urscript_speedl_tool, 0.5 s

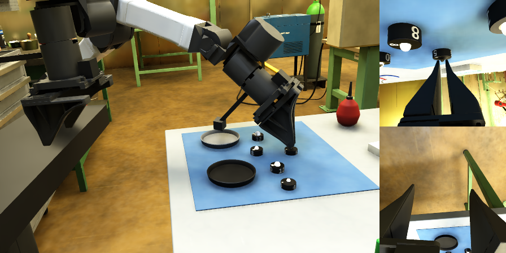R -242 198 538, 5 100 -1, 13 0 99, 75. L 177 287 619, 66 67 -34, 45 1 89, 8. Camera 312, -3 36 93, 100 7 0

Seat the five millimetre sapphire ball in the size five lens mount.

speedl(in_tool([0.000, 0.000, 0.000, 0.00, 0.00, 0.00]), a=5) # right
rq_move(0) # right
speedl(in_tool([0.021, 0.000, -0.070, 0.00, 0.23, 0.00]), a=5) # left
rq_move(2) # left
